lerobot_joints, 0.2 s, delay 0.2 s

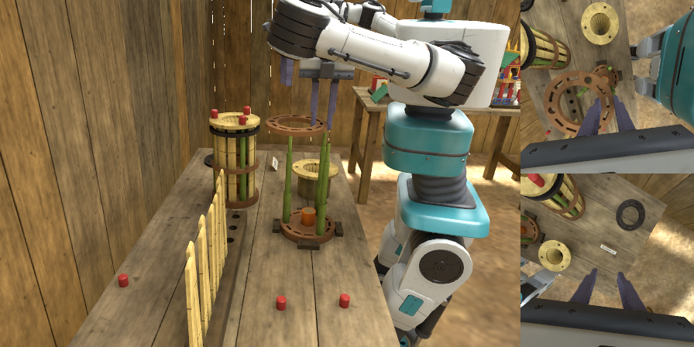R joints 119 56 -113 83 105 -94 -6, 497 -382 348, 0 0 -100, 51 -86 0, 48. L joints 107 31 -85 127 109 -92 17, 297 83 333, 0 0 -100, -99 -17 -1, 29. Torso joints 390. Base. Camera 191 1016 608, 25 -88 -41, -96 -28 2
{"right_j1.pos": 119.3, "right_j2.pos": 56.1, "right_j3.pos": -112.7, "right_j4.pos": 83.2, "right_j5.pos": 105.5, "right_j6.pos": -94.2, "right_j7.pos": -6.0, "right_grip.pos": 37, "left_j1.pos": 106.9, "left_j2.pos": 30.7, "left_j3.pos": -85.5, "left_j4.pos": 126.9, "left_j5.pos": 109.3, "left_j6.pos": -91.7, "left_j7.pos": 16.7, "left_grip.pos": 22, "t1.pos": 390.3, "forward.pos": 0.0, "left.pos": 0.0, "turn_left.pos": 0.0}

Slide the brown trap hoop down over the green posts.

{"right_j1.pos": 119.3, "right_j2.pos": 56.1, "right_j3.pos": -112.7, "right_j4.pos": 83.2, "right_j5.pos": 105.4, "right_j6.pos": -94.1, "right_j7.pos": -5.9, "right_grip.pos": 37, "left_j1.pos": 107.0, "left_j2.pos": 24.4, "left_j3.pos": -85.4, "left_j4.pos": 132.8, "left_j5.pos": 109.3, "left_j6.pos": -87.5, "left_j7.pos": 29.7, "left_grip.pos": 14, "t1.pos": 390.8, "forward.pos": 0.0, "left.pos": 0.0, "turn_left.pos": 0.0}
